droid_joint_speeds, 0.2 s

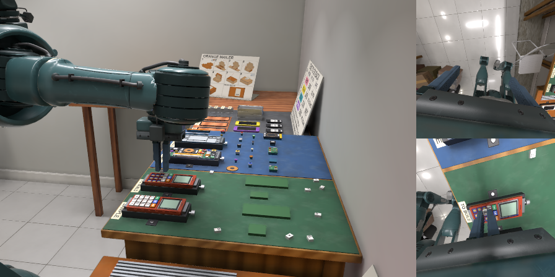R joints 80 81 -90 127 -95 87 26, 320 -338 54, -8 -3 -100, 33 -94 0, 9. L joints 122 49 -90 125 -59 97 -102, 313 162 269, 0 0 -100, 0 -100 0, 110. Torso joints 372. Base. Camera -349 -828 428, 83 44 -34, 47 -88 0

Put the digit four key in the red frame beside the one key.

[-0.01, -0.01, -0.01, -0.01, 0.00, 0.00, 0.03, 0.93, 0.00, 0.00, 0.00, 0.00, 0.00, 0.00, 0.00, 0.00, 0.000, 0.000, 0.000, 0.00]
